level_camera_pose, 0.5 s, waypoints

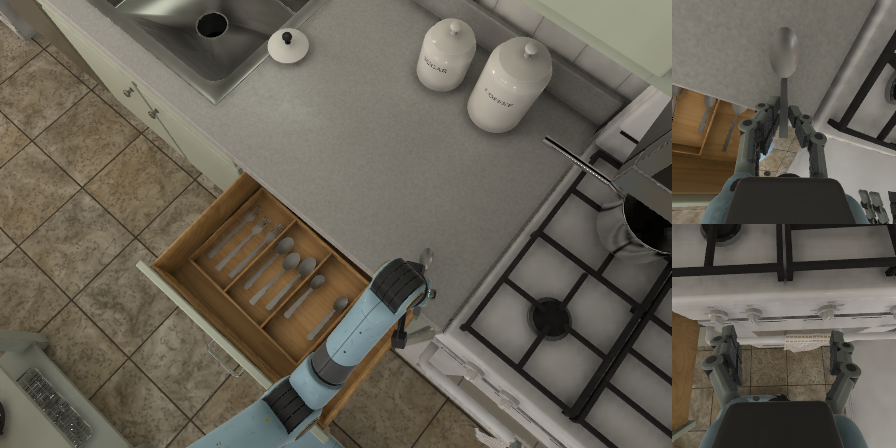R 371 937 -181, 47 71 53, 75 0 -66, 104. L 173 948 147, 32 94 10, 91 -28 -29, 12. Camera 1889, 0 96 29, 100 0 0
R593734205547571553575500434104 L543737287532594510591472471012

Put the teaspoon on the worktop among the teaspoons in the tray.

L507754280552576540581473447000
